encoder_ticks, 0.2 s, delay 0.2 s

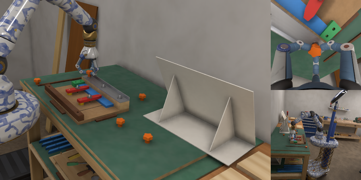R joints -19 34 -4 94 3 53 -84, 536 134 89, -1 0 -100, -14 99 0, 27, tips 0 -23 131, 19 10 131, -17 10 131. Torso joints 529. Base. Camera -132 -1052 593, 59 71 -39, 79 -61 8
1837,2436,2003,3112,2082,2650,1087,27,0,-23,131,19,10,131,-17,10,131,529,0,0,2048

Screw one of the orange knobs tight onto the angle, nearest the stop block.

1748,2452,1867,3104,2192,2658,1603,13,0,-16,128,9,4,125,-11,3,126,529,0,0,2048
